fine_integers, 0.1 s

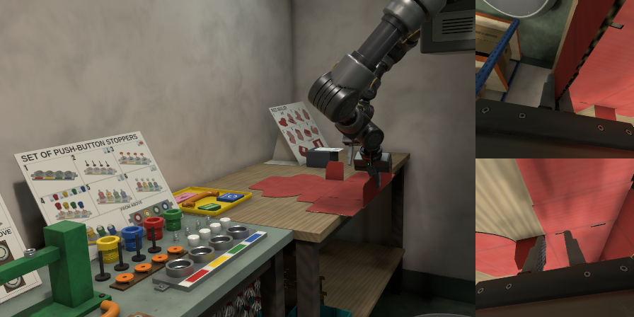R 421 -227 805, 0 42 -91, -100 0 0, 31. L 290 -16 782, 0 -50 -87, 100 0 0, 3. Base. Camera -69 1464 1160, 51 -84 -18, -86 -51 -5
42108,-22676,80480,-19767,19810,4366,3111,28959,-1636,78187,19310,19257,-5146,259,0,0,0

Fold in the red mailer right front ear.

37775,-25894,79961,-19749,19780,4461,4114,28959,-1622,78157,19305,19264,-5246,0,1,1,-1
